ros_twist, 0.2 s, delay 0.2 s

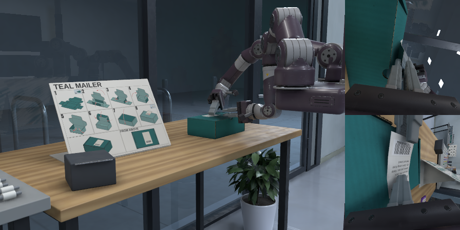R 540 -5 875, -23 80 -55, -14 53 83, 0. L 450 6 882, 99 1 -12, 12 0 99, 11. Base. Camera -426 1307 1102, 67 -72 -14, -73 -68 -1

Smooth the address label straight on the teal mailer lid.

right_twist: {linear: {x: -0.013, y: 0.010, z: 0.030}, angular: {x: 0.00, y: 0.00, z: 0.00}}
right_gripper: {position: 0.000}
left_twist: {linear: {x: -0.040, y: 0.167, z: 0.044}, angular: {x: 0.00, y: 0.00, z: 0.00}}
left_gripper: {position: 0.011}
cmd_vel: {linear: {x: 0.000, y: 0.000}, angular: {z: 0.00}}
